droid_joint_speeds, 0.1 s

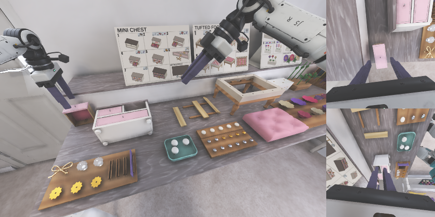R joints 102 32 -79 68 -61 87 -48, 557 -88 286, 2 56 -83, -100 1 -2, 17. L joints 101 46 -96 49 -86 97 -67, 572 461 159, 0 0 -100, -93 -36 0, 72. Torso joints 293. Base. Head 0 42. Camera 154 0 489, 74 0 -67, 0 -100 0

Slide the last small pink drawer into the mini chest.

[0.00, 0.00, 0.00, 0.00, 0.00, 0.00, 0.00, 0.86, -0.18, 0.15, -0.01, 0.16, -0.01, -0.20, 0.02, 0.44, 0.000, 0.000, 0.000, 0.00, 0.00, 0.00]
